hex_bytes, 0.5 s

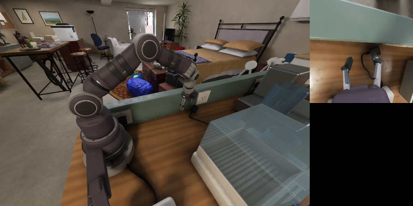R 155 311 408, 15 93 32, 71 -33 62, 50. Camera 401, 0 60 80, 100 0 0

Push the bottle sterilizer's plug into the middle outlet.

78B9259E15B278E71C740
